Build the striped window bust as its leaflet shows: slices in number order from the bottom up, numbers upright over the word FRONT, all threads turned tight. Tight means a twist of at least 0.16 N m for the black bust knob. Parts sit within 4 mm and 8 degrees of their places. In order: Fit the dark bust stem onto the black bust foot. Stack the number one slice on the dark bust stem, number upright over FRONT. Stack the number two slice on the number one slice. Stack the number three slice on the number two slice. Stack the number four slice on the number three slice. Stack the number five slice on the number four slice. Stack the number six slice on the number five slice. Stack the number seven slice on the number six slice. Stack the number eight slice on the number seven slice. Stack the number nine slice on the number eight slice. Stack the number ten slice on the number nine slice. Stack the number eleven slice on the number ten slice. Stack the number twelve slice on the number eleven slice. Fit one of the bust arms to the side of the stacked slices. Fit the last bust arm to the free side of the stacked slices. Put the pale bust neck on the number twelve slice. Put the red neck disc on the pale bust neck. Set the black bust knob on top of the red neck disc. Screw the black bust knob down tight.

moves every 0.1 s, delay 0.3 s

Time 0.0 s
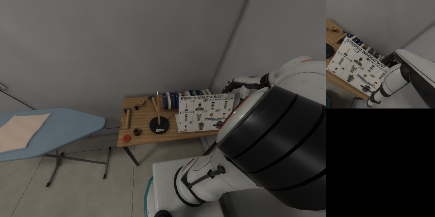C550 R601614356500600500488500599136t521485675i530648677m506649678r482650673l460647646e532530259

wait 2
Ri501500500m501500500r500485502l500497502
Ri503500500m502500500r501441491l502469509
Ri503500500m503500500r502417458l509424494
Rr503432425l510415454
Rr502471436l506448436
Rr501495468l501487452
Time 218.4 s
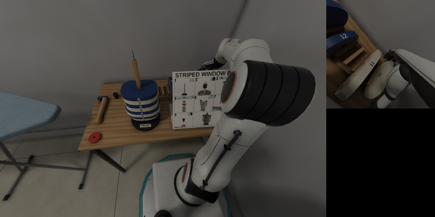C550 R579620405522597494479511597136t521460661i530672660m506673661r482673656l459668629e542533282

Ri500488510m500488510r500488510l500487511
Rt500494497i500487508m500488508r500488508l499495504
Rt500495497i500499499m500500498r500497502l499503498
Rt500498499i500502497m500502496
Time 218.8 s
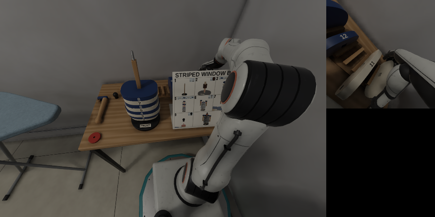C550 R579619405522597494479511597136t521466665i530664667m506665668r482665663l461655640e542533282

Rt500508504i500500499m500500499r500500501l500500499
R500499500t500508503i500496502r500497502l500497502
Rt500501500i500502500m500500501r500497501l500498501
Rt500502501i500500501m500497503r500497501l500498502
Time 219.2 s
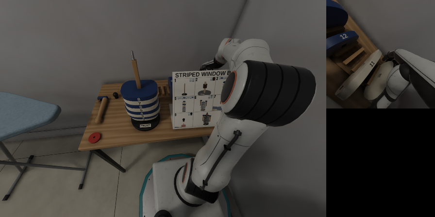C550 R579620405522597494479511597136t521464664i530660669m506662669r482659667l460656640e542533282

Rt500507505i500499502
Rt500511507m500495504r500499501
Rt500503502i500496503m500499501
Rt500507501i500496501m500496500r500498501l500498501
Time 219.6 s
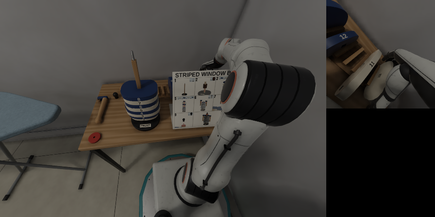C550 R579620405522597494479511597136t521470667i530659671m506659672r482655669l460653642e542533282

Rt500517503i500491502m500492500
R500499499t500520505i500491502m500491502
R501499500t500518504i500493502m500487503
Rt500518504i499494502m500481504r500496501
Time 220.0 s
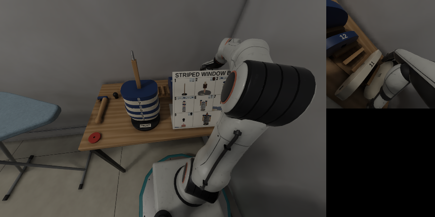C550 R579619405522597494479511597136t521476670i530653674m506659673r482654670l460650644e542533282

Rt499517504i500494503m500479506r501497501l500499501
Rt498513504i500495503m500479507r501498501l500495504
Rt498508503i500500502m500481506r501501500l500494504
Rt498505502i500504500m500483505
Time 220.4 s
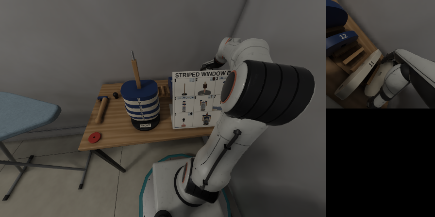C550 R579619405523597494479511597136t522482672i529643676m506664672r482652671l460650644e542533283

Rt498504501i500505499m500484504
Rt499503501i500504499m500485504
Ri502510497r498514495l497506496
Rt499504501r497514495l496504498
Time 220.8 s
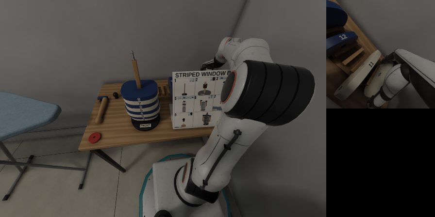C550 R579619406523597494479511597136t521479673i530644678m506662675r482652671l460644647e542533282

Ri501506498r497514494l496504498
Ri500506497r498513493l496505497
Ri500506497r500512494
Rt499506502i501510496m500486503l498504497
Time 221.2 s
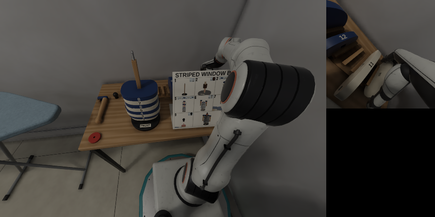C550 R579619406523597494479511597136t521479672i531652676m506662675r480665667l457649645e542533282

Rt499508502i501512494m500488502r500504498l499504497
Ri501510495l499504497
hold
hold
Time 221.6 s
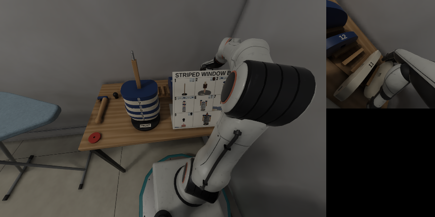C550 R579619406522597495478510597136t521477672i532662671m506660675r479679660l454651643e542533282

R501496498
R501492498
R501487499
R500486500
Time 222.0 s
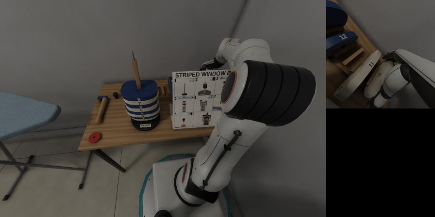C550 R579619406522597495478510597136t521477671i532669667m506661675r479680659l454652643e542533282

R500489500
R500494499
hold
hold
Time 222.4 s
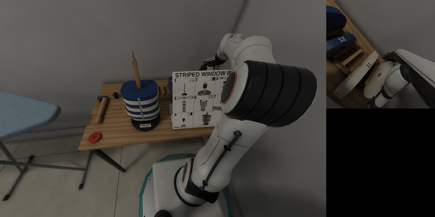C550 R579615406522597494479511597136t521477671i532669667m506660675r479680659l454652643e542533282

R500499500500501500500
hold
hold
R500491499
R500482499
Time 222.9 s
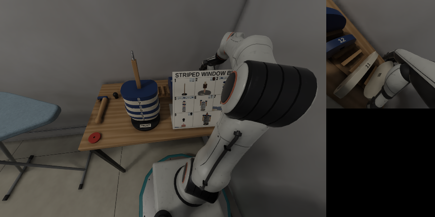C550 R579614405522597494479511597136t521477671i532669667m506660675r479680659l454652643e542533282

R499467499501501500500
R498456499501503500500
R493445498504510500500
R486440497507516500500
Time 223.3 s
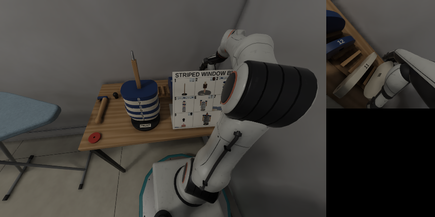C550 R579610406522597494479511597136t521476671i532669667m505660675r479680659l454652643e542533281

R474440494509519501500
R465444491510520504500
R458451488511520506500
R453456485511518507500
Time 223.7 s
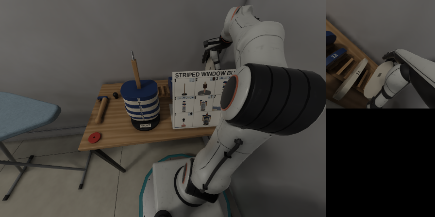C550 R576589405521598497493505600136t521476671i532669667m505660675r479680659l454652643e539532276

R449462481511516509500
R447466479511515510500
R445468477512515511500
R446471476512514512500
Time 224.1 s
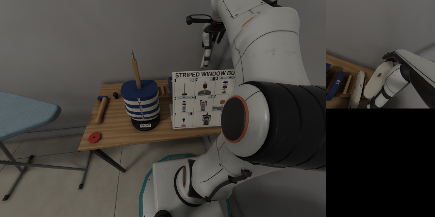C550 R558567401514599508524489597136t521476671i532669667m505660675r479680659l454653643e535530263

R447472474513513512500
R448472473514513512500
R451472473514512511500
R454472474514511511500
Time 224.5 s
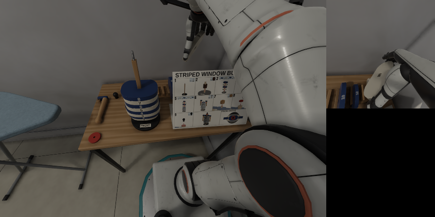C550 R534553393503597525548476584136t521476671i532669667m505660675r479680659l454653643e536531249

R457472474516510511500
R459472473518509511500
R461472472519508512500
R462474471518507512500
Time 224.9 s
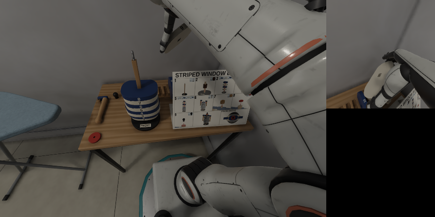C550 R513539383496587549568467565136t521476671i532669667m505660675r479680659l454653643e545533243

R464478469518506513500
R466482466518505514500
R469491462518505515500
R471502460517505515500
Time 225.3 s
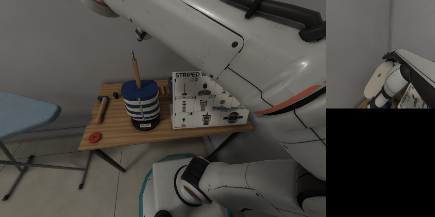C550 R495525372493567574582462542136t521476671i532669667m505660675r479680659l454653642e552533247

R475516456515504516500
R480529454513503517500
R488529464509502513500
R493521478505501508500
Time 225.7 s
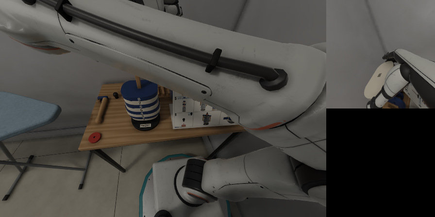C550 R481519356489539591593471523136t520476671i532669667m505660675r479680659l454653642e554533254

R496512490501501504500
R498506496
R500503499499500500500
R501501500
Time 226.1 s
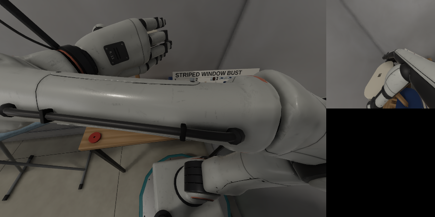C550 R475528340486520597598488516136t520476671i532669667m505660675r479680659l454653642e554532259

hold
hold
hold
hold
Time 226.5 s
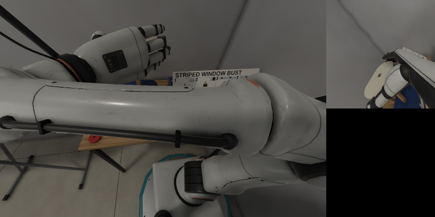C550 R474529339486520597598489516136t520476671i532669667m505660675r479680659l454653642e554532259

R502500501
hold
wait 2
R500505501498501499500
R500511501498502499500
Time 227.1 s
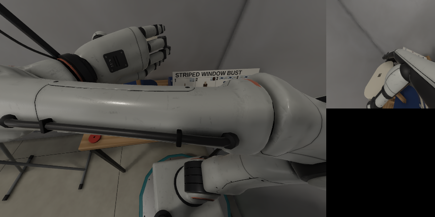C550 R474530339486521597598489516136t520476671i533669667m505660675r479680659l454653642e554532259

R501516500500502502500
R503519499503501504500
R504518498505500506500
R504515497505500507500
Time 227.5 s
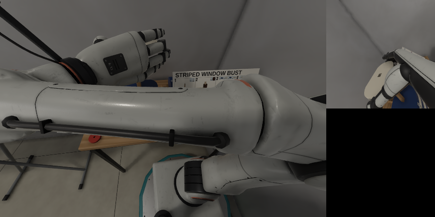C550 R474533339488522597598489514136t520476671i533669667m505660675r479680659l454653642e553532259

R503511498
R501507500500500501500
R499503503
R496503505
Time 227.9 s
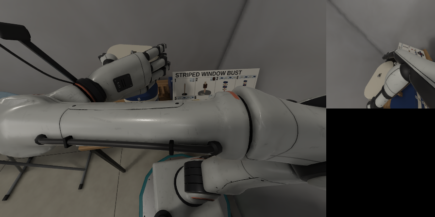C550 R475540338487514598599496514136t520476671i532669667m505660675r479680659l454653642e554532259

R497502504498500497500
R500501502496500495500
R501501500495500494500
R501501500495500494500
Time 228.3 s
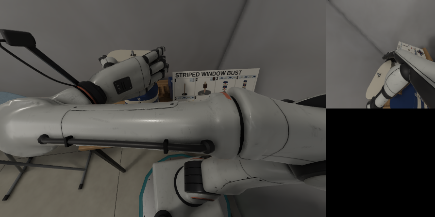C550 R474542339487515598599496513136t521477671i532669667m505660675r479680659l454653642e553532259

hold
R502500501499500499500
hold
hold
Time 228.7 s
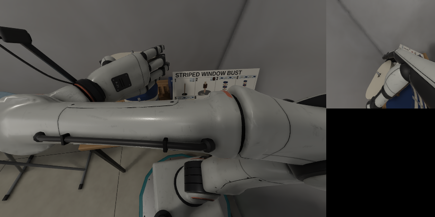C550 R474543339488522597598489515136t522476671i533669667m506660675r479680659l454653642e552532259

R501512501l499504497
R501526501
R500541501l499504497
R500549502l499504497
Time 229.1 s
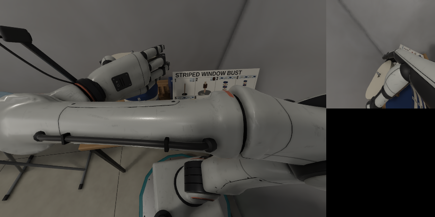C550 R474543339488523597598489515136t522476671i533669667m506660675r479680659l454653642e553532259

R500547502t500509503
R501538501t501509503l499504497
R501525501498500500500
R500513502
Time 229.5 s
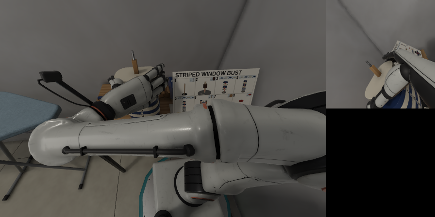C550 R474561339488522597598488514136t520476670i532669667m505660675r479680659l453657640e550532259

hold
R501501501
R501500501
hold
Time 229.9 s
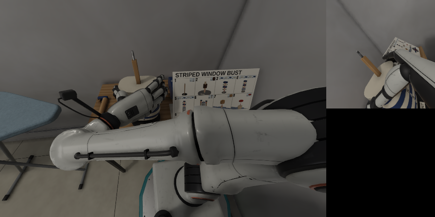C550 R474571339489522597598489514136t521476670i532669667m505660675r479680659l452660637e547531260

Rt500507503m500492502l499503498
Rt500502501m500497501l500501499
Rt500500499m500501500
Rt501499499i500502499m500501499r500502499l500501499
Rt499498499i500503498m500502498r500503498l499503497
Rt501497499i500503498m500502498r500503497l499505496
Rt497493496i500505495m500506495r501503496l500508493
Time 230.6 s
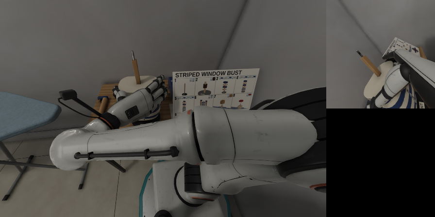C550 R474571339489523597598488514136t522475670i533669667m506661675r479680659l453659638e547531260

Rt498488492i498503494m500508491r502499496l503510490
Rt497483487i498501494m500513487r502499494l503512487
Rt501483487i498509490m500507491r502502494l503509490
Rt502491491i499506493m500509490r501501496l501506494
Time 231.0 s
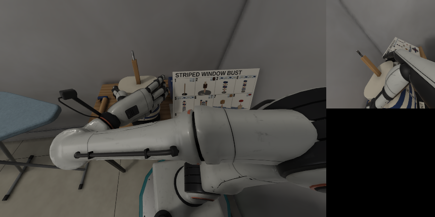C550 R474571339489523597598489514136t522471668i533673665m506664672r479683656l453663635e547531260

Rt502498497i499503496m500505494r501498499l500504495
Rt501502500
Rt500503501i500499500
Rr500499500
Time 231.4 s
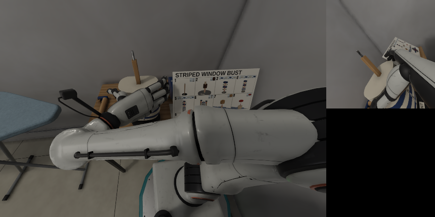C550 R474571339489523597598489514136t521451653i530680654m506676659r482684649l457672625e547531260

hold
R501498499l501500500
R502492495
R502485490
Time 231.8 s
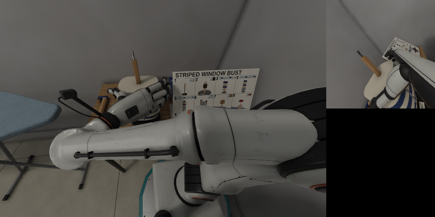C550 R474571339488523597598489514136t521454653i530679654m506680655r482680650l457675621e547531260

R501474490496498498500
R500464496492496494500
R498456507487494491500
R495453518483492489500
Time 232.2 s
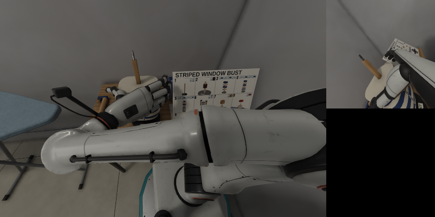C550 R475567336488524596598488515136t521454653i530679654m506680655r482680650l457675621e549531260

R495454526482491487500
R495456530482491487500
R496463534483490487500
R496471538484489486500
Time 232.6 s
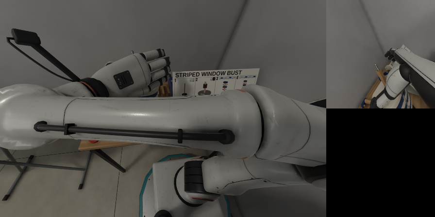C550 R472549340484547587594479528136t521454653i530679654m506680655r482680650l457675621e555533259

R498483542484489485500
R501494545484489486500
R505505547485489486500
R508514547486488487500
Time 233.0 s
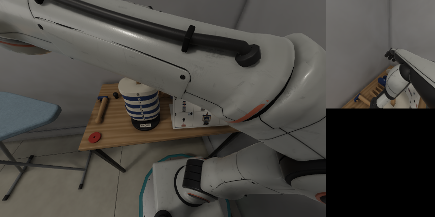C550 R471536355485573567582471549136t521454653i530679654m506680655r482680650l457675621e549532256

R513523548485487488500
R518529548485486488500
R524535545486485489500
R529540541487485491500
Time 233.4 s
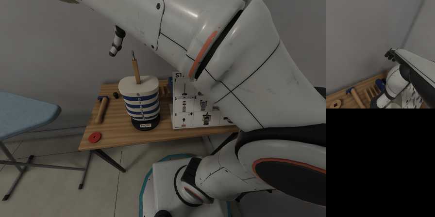C550 R473541374492590543565472571136t521454653i530679654m506680655r482680650l457675621e538530259

R534543536488484492500
R537544530489484493500
R540546522489483494500
R541547515489482494500
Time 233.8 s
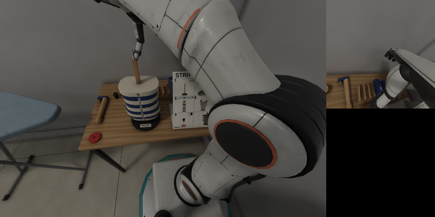C550 R484558391500598517542484589136t521454653i530679654m506680655r482680650l457675621e531530265

R538545506491481493500
R534543498491480493500
R527537491491480493500
R519532487492482493500
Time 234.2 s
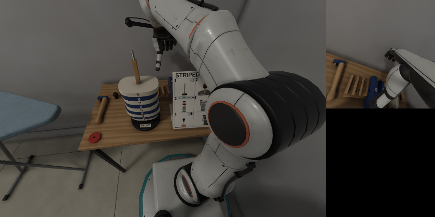C550 R501578399507600499514500599136t521454653i530679654m506680655r482680650l457675621e531531269

R512522488495487494500
R508513492497493496500
R504505496498497498500
R502502498499499499500
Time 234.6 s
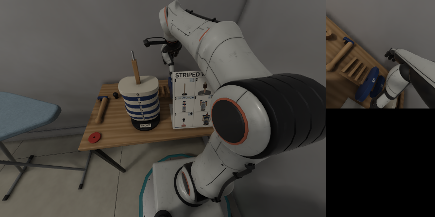C550 R512593394519598489485514598136t521454653i530679654m506680655r482680650l457675621e533531268

hold
hold
hold
hold
hold
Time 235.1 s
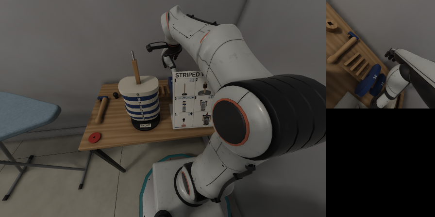C550 R514595393522597488481516597136t521454653i530679654m506680655r482680650l457675621e533531268

R500499499
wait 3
R501508499
R501519498
R501532498500500499500
R501539498
R501540499
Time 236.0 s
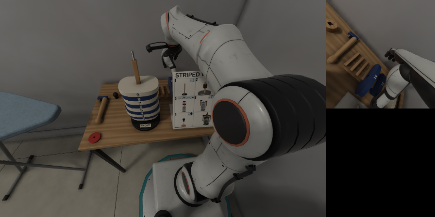C550 R513596393522597488481516597136t521454653i530679654m506680655r482680650l457675621e533531268

R501536499
R501525499
R500515499
R500506499
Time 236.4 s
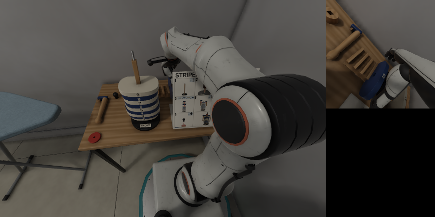C550 R514612392524596488481517597136t521454653i530679654m506680655r482680650l457675621e533531269

hold
hold
hold
R501499502t500503502i500497503m500497503r500497503l500500501
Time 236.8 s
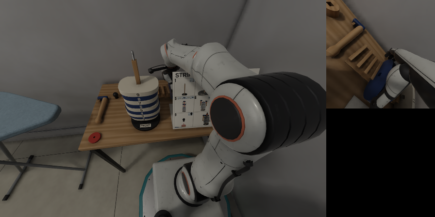C550 R514620392524596488481517597136t521454653i530679654m506680655r482680650l457675621e533531270

R500499505t500506508i500492508m500491508r500492508l502495506
R500499507t500511510i500488511m500488511r500488511l503490511
R500500507t500501503i500487511m500488511r500488510l502488512
R500500506t500500498i500498501m500501499r500495504l501494506
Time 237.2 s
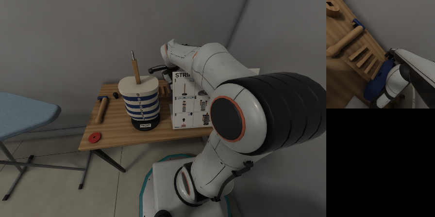C550 R514620392523597488481516597136t521454654i530678654m506679655r482679650l457675621e533531270

R500500505t500503501i500502497
R500500504t501507505i500500499m500501498r500501500l500499500
Rt500507506m500497502r500497502l500497502
Rl500498502
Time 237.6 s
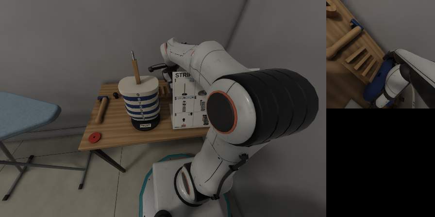C550 R513620395523596488481517597136t521457658i530665666m506668666r482666662l460663634e532531273

Rt500503501m500497501r500497502l500499502
Rt500504502i500498502m500497502r500498502l500498502
Rt500505502i500497502m500497502l500498502
Rt500506503i500495503m500496503r500497502l500497502
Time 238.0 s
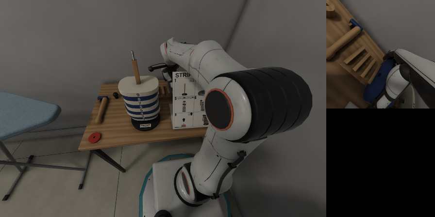C550 R513620396523596488481517597136t521465664i530665665m506669665r482665663l460661635e532531274

Rt500507502i500495503m500495503r500497502l500497502
Rt500508503i500495503m500494503r500497502l500498502
Rt500509503i500496502m500493503r500498502l500498502
Rt499510504i500496502m500492503r500498501
